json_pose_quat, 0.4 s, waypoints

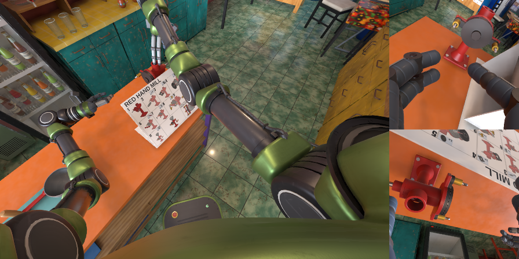R 785 -14 348, -9 8 -99, -93 34 11, 126, tips 0 -75 146, 12 74 147, -12 74 147. L 706 289 212, 73 -63 -25, -53 -77 36, 30, tips 0 24 146, 12 -23 146, -12 -23 147. Base. Camera 101 -13 782, 49 -12 -87, -23 -97 0
{"right": {"position": [0.785, -0.014, 0.348], "rotation": [0.013, 0.570, -0.819, -0.060], "gripper": 0.126, "thumb": [0.000, -0.075, 0.146], "index": [0.012, 0.074, 0.147], "middle": [-0.012, 0.074, 0.147]}, "left": {"position": [0.706, 0.289, 0.212], "rotation": [0.316, 0.781, -0.130, 0.523], "gripper": 0.030, "thumb": [0.000, 0.024, 0.146], "index": [0.012, -0.023, 0.146], "middle": [-0.012, -0.023, 0.147]}, "base": [0.000, 0.000, 0.000]}

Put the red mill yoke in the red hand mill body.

{"left": {"position": [0.646, 0.413, 0.212], "rotation": [0.251, 0.857, -0.029, 0.449], "thumb": [0.000, 0.025, 0.145]}}
